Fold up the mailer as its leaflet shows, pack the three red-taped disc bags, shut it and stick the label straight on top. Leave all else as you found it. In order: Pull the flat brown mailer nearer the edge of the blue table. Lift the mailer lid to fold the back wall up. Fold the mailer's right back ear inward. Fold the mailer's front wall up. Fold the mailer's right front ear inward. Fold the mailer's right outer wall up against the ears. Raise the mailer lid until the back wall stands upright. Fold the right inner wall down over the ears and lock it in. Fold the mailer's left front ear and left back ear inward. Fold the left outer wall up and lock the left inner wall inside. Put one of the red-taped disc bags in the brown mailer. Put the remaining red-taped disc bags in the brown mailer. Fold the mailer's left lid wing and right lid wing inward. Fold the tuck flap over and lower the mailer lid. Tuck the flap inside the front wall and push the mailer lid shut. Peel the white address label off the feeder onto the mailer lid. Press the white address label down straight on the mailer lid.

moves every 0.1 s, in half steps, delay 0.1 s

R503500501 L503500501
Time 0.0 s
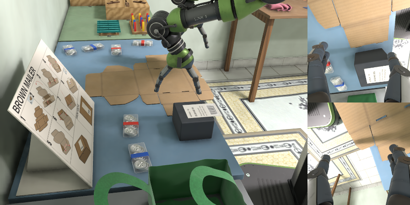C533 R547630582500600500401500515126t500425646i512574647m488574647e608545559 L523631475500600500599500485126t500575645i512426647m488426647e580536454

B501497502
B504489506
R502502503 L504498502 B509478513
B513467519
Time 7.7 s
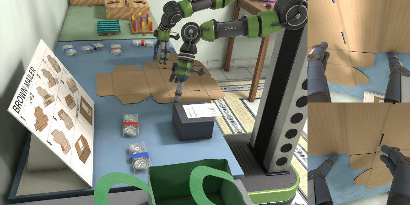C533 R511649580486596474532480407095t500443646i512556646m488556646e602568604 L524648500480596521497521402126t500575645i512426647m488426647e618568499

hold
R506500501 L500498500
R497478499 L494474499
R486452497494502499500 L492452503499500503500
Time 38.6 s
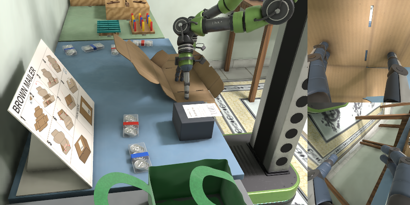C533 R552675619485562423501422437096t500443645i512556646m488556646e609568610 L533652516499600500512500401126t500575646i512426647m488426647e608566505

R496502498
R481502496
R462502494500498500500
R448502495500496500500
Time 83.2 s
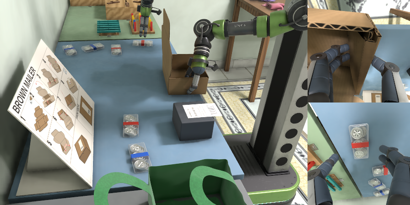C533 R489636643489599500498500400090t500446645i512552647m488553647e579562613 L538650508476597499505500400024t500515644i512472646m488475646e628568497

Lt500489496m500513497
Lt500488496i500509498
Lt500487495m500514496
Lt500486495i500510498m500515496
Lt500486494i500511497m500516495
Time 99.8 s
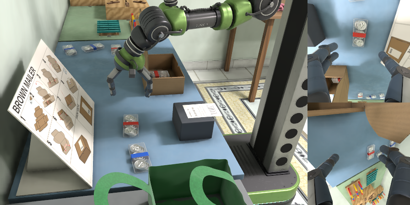C533 R502616584450586511414450493089t500446646i512553646m488553647e598567603 L482620451499599511400500494090t500554646i512447647m488447647e581555479

R449518552474588494500
R447518551473588492500
R445518547473588492500
R444516546473588492500
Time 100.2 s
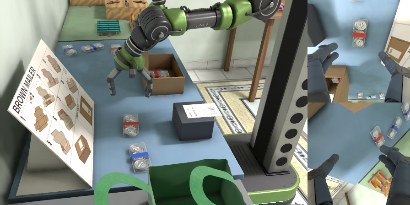C533 R492619595464591521424458550089t500446646i512553646m488553647e584564604 L482620451499599511400500494090t500554646i512447647m488447647e581555479

R443514541473588492500
R442512540473588492500
R443512537474588491500
R444510536475588493500
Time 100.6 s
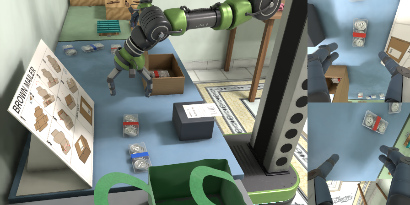C533 R482622601480596521458472586089t500446646i512553646m488553647e572560607 L482620451499599511400500494090t500554646i512447647m488447647e581555479

R445506533475588493500
R447504532477590494500
R447500529478590496500
R449498528479590498500
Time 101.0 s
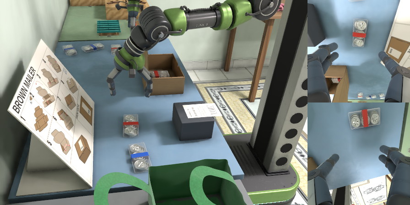C533 R473623607494599515506486599089t500446646i512553646m488553647e564555611 L482620451499599511400500494090t500554646i512447647m488447647e581555479

R449496525479590498500
R452494526481590496500
R454492525483590497500
R455490526484590499500
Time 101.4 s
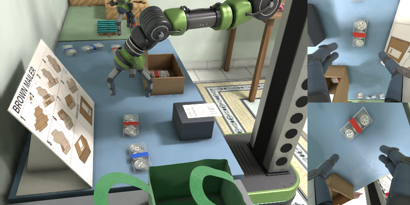C533 R465622610501600505549495587089t500446646i512553646m488553647e560552614 L482620451499599511400500494090t500554646i512447647m488447647e581555479

R459492526486590497500
R459490526487592499500
R462490526489592498500
R467492525490588500500
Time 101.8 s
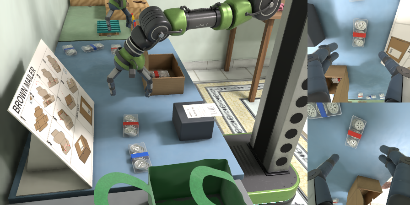C533 R457621615503600494590500544089t500446646i512553646m488553647e556550615 L482620451499599511400500494090t500554646i512447647m488447647e581555479

R476494519493562500500
hold
hold
hold
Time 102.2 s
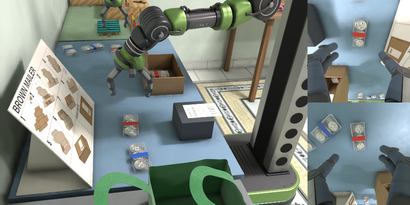C533 R453620618501599489599500513089t500446646i512553646m488553647e555549615 L482620451499599511400500494090t500554646i512447647m488447647e581555479

hold
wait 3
R506500498
hold
hold
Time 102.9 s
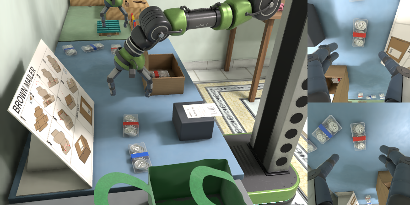C533 R453620618501599490599500512089t500446646i512553646m488553647e556550615 L482620451499599511400500494090t500554646i512447647m488447647e581555479

hold
L503502501
R503510501e486500500 L503510501e488502496
R503526501e486516500 L503526501e488520496
R503546501e486532500 L503546501e488536496
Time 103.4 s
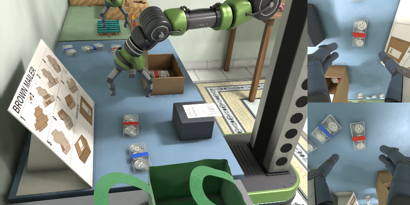C533 R453621618501599490599500512089t500446646i512553646m488553647e556551615 L482621451499599511400500494090t500554646i512447647m488447647e581556479

R503560501e486540500 L503560501e488544496
R503564501e486542500 L503564501e488546496
R503560501e486542500 L503560501e488546496
R503550501e488544501 L503552501e488546496
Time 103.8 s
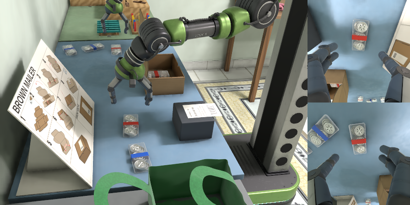C533 R453630618501599490599500512089t500446646i512553646m488553647e555559615 L482630451500599511400500494090t500554646i512447647m488447647e581565479

R504536499e490542500 L503536501e491544497
R504518499
hold
hold
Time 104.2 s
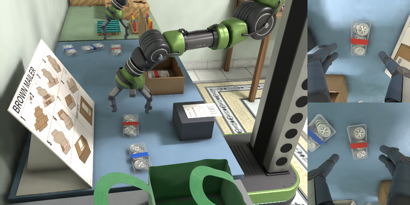C533 R453636618501599490599500512089t500446646i512553646m488553647e556566615 L482636451499599511400500494090t500554646i512447647m488447647e581571479

hold
R503528498500498500500t500503500i500496500m500498499 L503528501t500498500i500503500m500503500
R504554495500496500500t500505500i500494500m500496499 L501554502t500496500i500505500m500505500
R504570495m500496500 L501572502i500505500m500505500
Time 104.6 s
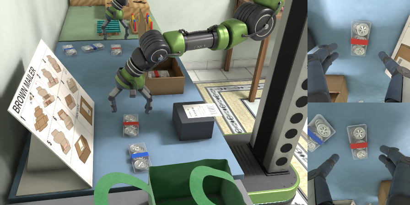C533 R453638618501599490599500513087t500448645i512552646m488552647e555565615 L483638451499599511400500494088t500553646i512448647m488448647e580571479

R502568496500496500500t500505500i500494500m500495500 L501568502t500496500i500505500m500505500
R503558498t500505500i500494500m500494500 L503556501t500496500i500505500m500505500
R504544499t500505500i500494500 L506544501t500496500i500505500m500505500
R506526501t500505500i500495500m500495500 L506526501t500496500i500505500m500505500
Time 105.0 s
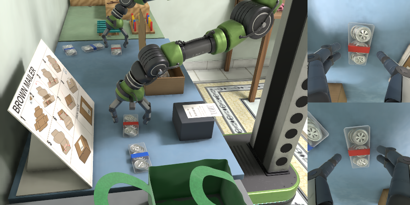C533 R453649617502599490599500515074t500454645i512545646m488546646e550561616 L482649451500599511400500494078t500548646i512454647m488454646e578569478

Rt500505500i500495500m500495500 Lt500496500i500505500m500505500
Rt500505500i500495500m500495500 L503504501t500496500i500505500m500505500
R504500499t500505500i500495500m500495500 Lt500496500i500505500m500505500
Rt500505500i500495500m500495500 Lt500496500i500505500m500505500
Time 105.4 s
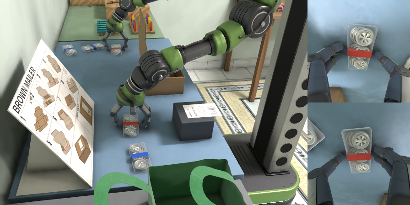C533 R453651617502599490599500515064t500459646i512540646m488541646e549560616 L483651451500599511400500494068t500544646i512459647m488459646e577568478

Rt500505500i500495500m500495500 Lt500496500i500505500m500505500
Rt500505500i500495500m500495500 Lt500495500i500505500m500505500
Rt500505500i500495500m500495500 Lt500495500i500505500m500505500
Rt500505500i500495500m500495500 Lt500495500i500505500m500505500
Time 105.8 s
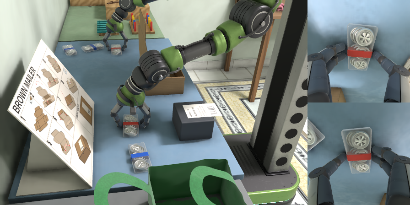C533 R453651617502599490599500515054t500465646i512536646m488535646e549560616 L483651451500599511400500494058t500539646i512463647m488465647e577568478

Rt500505500i500495500m500495500 Lt500495500i500505500m500505500
Rt500500499m500500501 Lt500495500i500505500m500505500
Rt500499500i500495500 Lt500499500i500505500m500501500
Rt500504499i500498500m500497499 Li500505500
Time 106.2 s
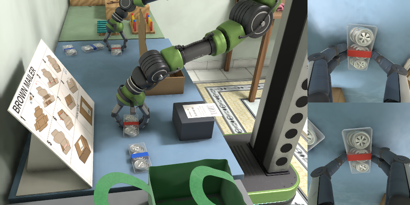C533 R453651617502599490599500515050t500467645i512534646m488534647e549560616 L483651451500599511400500494050t500535646i512467647m488468647e577568478

R504498499t500508499i500496500m500494499 Lt500498499i500501500m500502500
R504488499t500511498i500495499m500493498 Lt500493498i500502499m500504499
R504474499i500494499m500493499 L503498501t500490498i500505499m500507499
R504452499i500493499m500492499 L503490501t500490498i500506499m500508498
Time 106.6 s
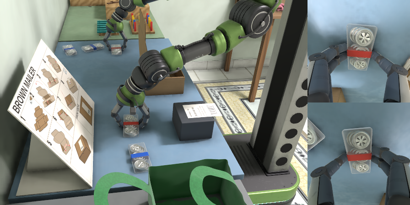C533 R453650617501599490599500515048t500469645i512534646m488533647e550561616 L482651451500599511400500494048t500534645i512468646m488468647e577568478

R506438501 L503476501i500507499
R506446501 L503452501
L503438501
L503448501
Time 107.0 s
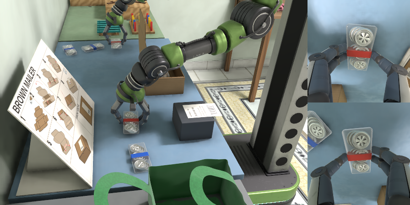C533 R453641617501599490599500515047t500469645i512534646m488533647e554565615 L482645451499599511400500494048t500533645i512468646m488469646e580570479

hold
hold
hold
hold
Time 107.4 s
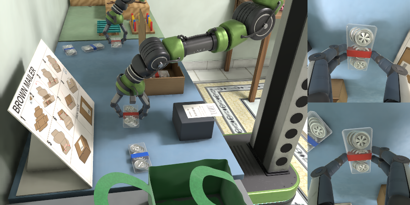C533 R453641617501599490599500515047t500469645i512534646m488533647e554565615 L483641451500599511400500494048t500533645i512468646m488469646e580570479

hold
R503498501 L503498501
R503490501e486480500 L503490501e489484498
R502474499e486464500 L503474501e489468498
R502454499e487448499 L503454501e489452498
R504438499e490440500 L503440501e489442498
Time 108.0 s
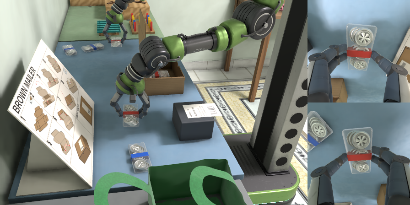C533 R453639617502599490599500515047t500469645i512534646m488533647e554561615 L482639451499599511400500494048t500533645i512468646m488469646e580567479

R504434499e490438500 L503436501e489438498
R504440499e488436501 L503440501e489438498
R503450501e486434500 L503448501e488438496
R503464501e481436501 L503464501e486442497
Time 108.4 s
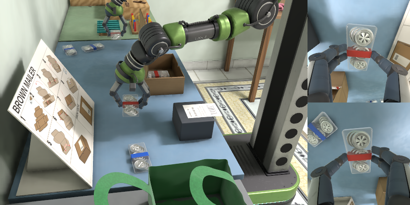C533 R453630617501599490599500515047t500469645i512534646m488533647e555555615 L483630451499599511400500494048t500533645i512468646m488469646e581561479

hold
hold
hold
hold
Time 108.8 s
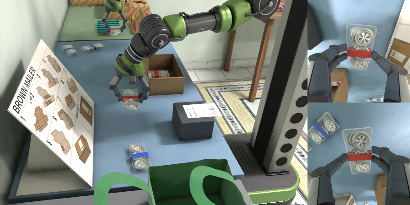C533 R453625617502599490599500515047t500469645i512534646m488533647e554548615 L483625451500599511400500494048t500533645i512468646m488469646e580554479

R512502499504472502500 L509496506493528500500
R519504496508444504500 L518492512485556503500
R527508494509422506500 L523492516480578502500
R528508495507414507500 L525494515478586503500
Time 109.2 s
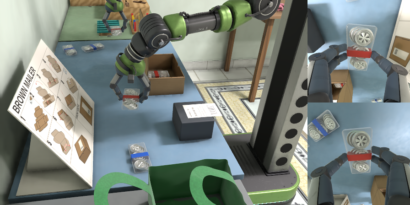C533 R455626617502600493595500533047t500469645i512534646m488533647e555549616 L484625452501600506401500512048t500533645i512468646m488469646e582555480

R528508495507410507500 L521496510478588503500
R527508494506410508500 L520496508479590505500
R526508492505410507500 L519498506479588505500
R528508491503410505500 L519500506478588503500
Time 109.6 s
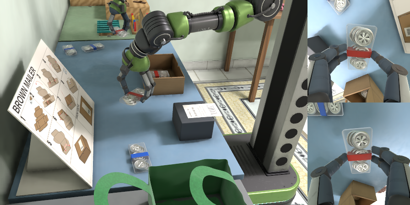C533 R459628616501600498566501575047t500469645i512534646m488533647e553547617 L487624453498600493419503559048t500533645i512468646m488469646e583556480

R529506492503410505500 L519502506478588503500
R529508492505410504500 L520502508478588500500
R530506491505410504500 L523502509478588500500
R530506491505410504500 L524502510478588500500
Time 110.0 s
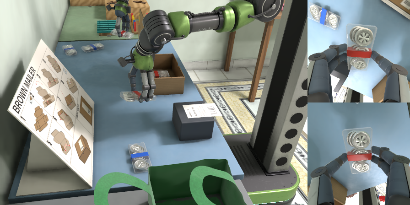C533 R463629615498600501520500598047t500469645i512534646m488533647e548543618 L490624454490598482458512590048t500533645i512468646m488469646e584557481

R533506492504410502500 L527502511478588500500
R533506492504410502500 L529500514478588500500
R535504491506410501500 L530500518478588500500
R535502491506410501500 L532500522479588498500
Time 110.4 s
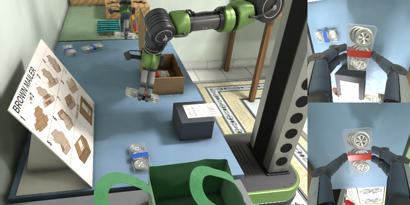C533 R467631614496600502469497595047t500469645i512534646m488533647e542537618 L494624456479595478507524597048t500533645i512468646m488469646e586558483

R538502491504410499500 L534500525478588496500
R539500490504410499500 L535498527478588496500
R541498489507410500500 L540498533479588495500
R544500489507410500500 L539496536479588495500
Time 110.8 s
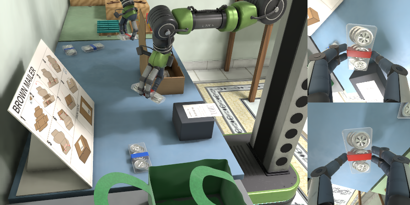C533 R472632612494600502425494566047t500469645i512534646m488533647e539533615 L499624460469593479553535577048t500533645i512468646m488469646e591561486

R545500488507412500500 L544496543478588493500
R544498487507412500500 L544494547478588493500
R543498485510412500500 L545494552480588492500
R543498485510410500500 L544494557479588490500
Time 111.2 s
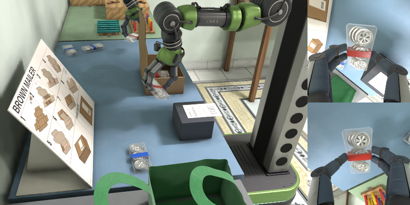C533 R477632611493600503404492526047t500469645i512534646m488533647e545540611 L505623466463592484582540542048t500533645i512468646m488469646e596563490

R542498483510410500500 L545494562479588490500
R542498481507410500500 L544492567478588489500
R543496478507412500500 L543492573479586488500
R546496475507412500500 L540492579479586488500
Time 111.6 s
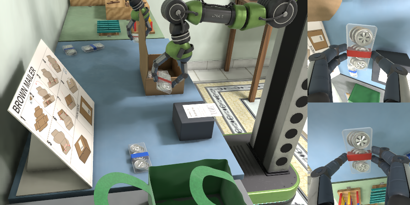C533 R484632607490599503406492468047t500469645i512534646m488533647e559552604 L513622478462592493592536485048t500533645i512468646m488469646e605566496

R546494471508410502500 L536494587481586486500
R546494468508410502500 L530496593480588485500
R546490461509410499500 L521498602480588482500
R545488457509410499500 L513500610480586482500
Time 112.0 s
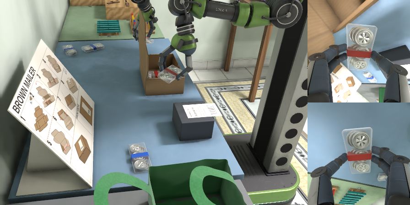C533 R492631602488599502434493425047t500469645i512534646m488533647e573560601 L518621492468595499575525438048t500533645i512468646m488469646e610567499

R547486448507410500500 L496506617481584479500
R547484441506410498500 L479512621482582478500
R549480430506410498500 L462516611484570480500
R546478425506416498500 L455518594488554482500
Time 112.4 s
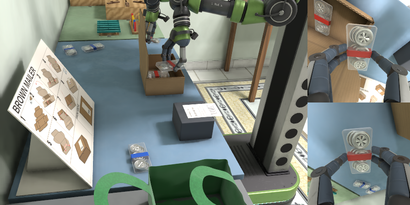C533 R499628593489599500480498402047t500469645i512534646m488533647e587565600 L517622512481598501538509408048t500533645i512468646m488469646e604565505

R535482445504440499500 L452518572490540485500
R520490469502468499500 L455518555492530488500
L469512533
hold
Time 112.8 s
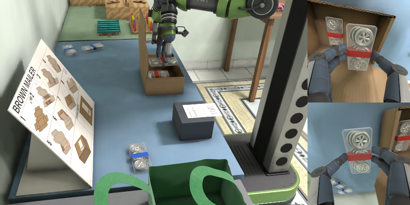C533 R504625585490599499513500401047t500469645i512534646m488533647e593566600 L509625524489599498516500401048t500533645i512468646m488469646e593561511

L496502505
hold
hold
hold
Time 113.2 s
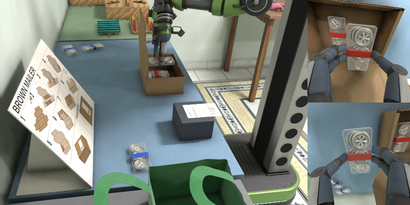C533 R504625585490599499513500401047t500469645i512534646m488533647e593566600 L508625525490599498514500401048t500533645i512468646m488469646e592561512

hold
hold
R499502498 L501502497
hold
hold
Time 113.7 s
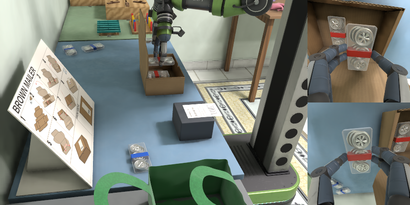C533 R504626585490599498513500401047t500469645i512534646m488533647e593566600 L508625525490599498514500401048t500533645i512468646m488469646e592561512

hold
hold
R501500502 L503532501500502500500
L503562501
L504586499
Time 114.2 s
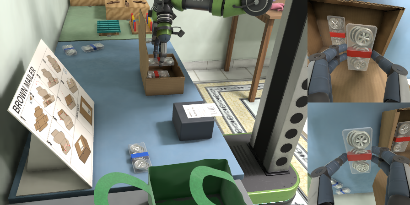C533 R504626585490599498513500401047t500469645i512534646m488533647e593566600 L508628525490599498514500401048t500533645i512468646m488469646e591561512

L503592501
L504590499
L503580501
L503562501
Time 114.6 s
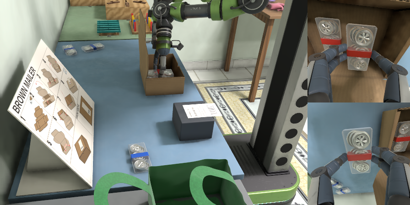C533 R503626585490599498513500401047t500469645i512534646m488533647e593566600 L508643525490599498513500401048t500533645i512468646m488469646e587559514

L504544499
L504524499
hold
hold
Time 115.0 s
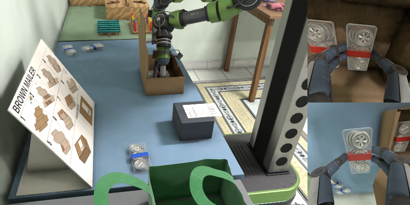C533 R503626585490599498513500401047t500469645i512534646m488533647e593566600 L508650525490599498513500401048t500533645i512468646m488469646e585557515

hold
Lt500494499i500506499m500506499
Lt500498500i500502500m500502500
L500498500t500501500i500499500m500499500
L502496499t500502500i500498500m500498500
L502488499t500503500i500496500m500497500
L504476499t500504500i500495500m500496500
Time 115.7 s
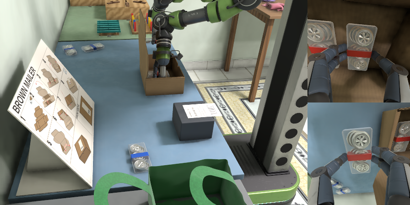C533 R503626585490599498513500401047t500469645i512534646m488533647e593566600 L508650525490599498513500401052t500535645i512467647m488467647e585557515

L503450501t500511500i500488500m500488500
L503424501t500511500i500488500m500487500
L502402499
L503394498502500499500
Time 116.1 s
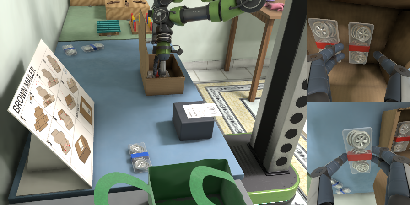C533 R503626585490599498513500401047t500469645i512534646m488533647e593566600 L508641525490599499513500401072t500545645i512456647m488456647e590560513

L503404491506504498500
R504500492 L502424479510510500500
R515500455498500501500 L502438464512514499500
R526500414 L502442450510520500500
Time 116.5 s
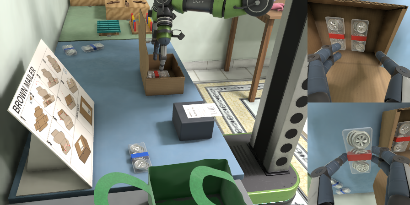C533 R504626584490599498513500401047t500469645i512534646m488533647e593566600 L508625523490599502510504401077t500548645i512453647m488453647e594562509

R533498382497498499500 L501436427508524502500
R530496368499496498500 L501430407507530503500
R524494362 L498426392506534505500
R514490362 L495426387507536510500
